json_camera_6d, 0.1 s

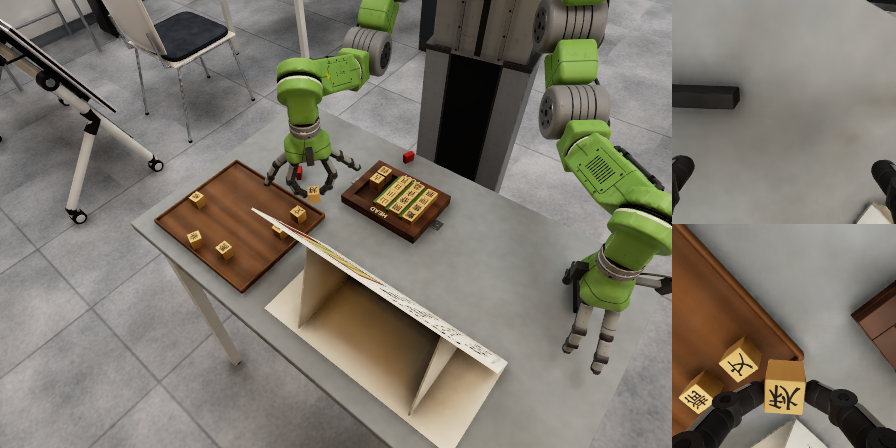R -52 -86 980, 5 64 77, 98 -16 7, 126, tips 18 -96 133, 18 104 128, -18 19 147, -18 -19 147. L 421 155 771, 6 63 77, -30 75 -59, 126, tips 18 99 131, 18 -103 128, -18 -68 146, -18 68 146. Base. Camera 782, -6 -63 -77
{"right": {"position": [-0.052, -0.086, 0.980], "rotation": [-0.167, -0.751, 0.639, 0.985, -0.159, 0.070], "gripper": 0.126, "thumb": [0.018, -0.096, 0.133], "index": [0.018, 0.104, 0.128], "middle": [-0.018, 0.019, 0.147], "ring": [-0.018, -0.019, 0.147]}, "left": {"position": [0.421, 0.155, 0.771], "rotation": [0.953, 0.195, -0.234, -0.298, 0.751, -0.589], "gripper": 0.126, "thumb": [0.018, 0.099, 0.131], "index": [0.018, -0.103, 0.128], "middle": [-0.018, -0.068, 0.146], "ring": [-0.018, 0.068, 0.146]}, "base": [0.000, 0.000, 0.000]}

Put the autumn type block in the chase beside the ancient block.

{"right": {"position": [0.008, -0.105, 0.994], "rotation": [0.162, -0.771, 0.616, 0.985, 0.085, -0.153], "gripper": 0.126, "thumb": [0.018, -0.096, 0.133], "index": [0.018, 0.104, 0.128], "middle": [-0.018, 0.012, 0.144], "ring": [-0.018, -0.012, 0.145]}, "left": {"position": [0.421, 0.155, 0.771], "rotation": [0.953, 0.194, -0.234, -0.298, 0.751, -0.589], "gripper": 0.126, "thumb": [0.018, 0.099, 0.131], "index": [0.018, -0.103, 0.128], "middle": [-0.018, -0.068, 0.146], "ring": [-0.018, 0.067, 0.147]}, "base": [0.000, 0.000, 0.000]}
